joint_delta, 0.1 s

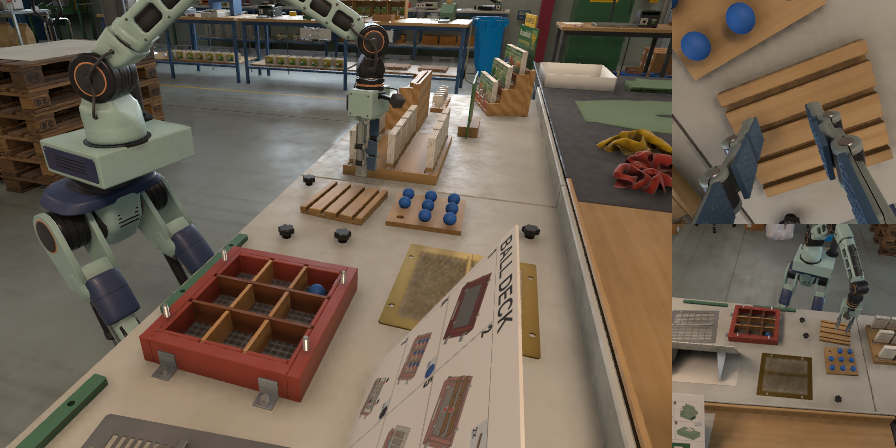R joints -24 45 9 77 -8 59 34, 543 293 109, 0 -1 -100, 1 -100 1, 43. Torso joints 338. Base. Camera 1030 -649 500, -46 76 -46, 85 52 0

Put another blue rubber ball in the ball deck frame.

R502502501498501501497501 B507495506
